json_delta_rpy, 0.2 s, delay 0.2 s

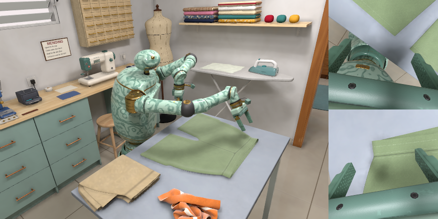R 757 -168 923, 48 -25 -84, -47 -88 0, 102. L 350 -52 975, 0 0 -100, -2 -100 0, 103. Base. Camera 540 -1379 1598, -20 88 -43, 98 19 -5

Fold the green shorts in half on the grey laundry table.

{"right": {"position": {"x": 4.0, "y": -1.5, "z": -8.0}, "grip": 0.77}, "left": {"position": {"x": 21.7, "y": 30.7, "z": -11.8}, "rotation": {"roll": -0.3, "pitch": 0.1, "yaw": -4.2}, "grip": 0.77}}
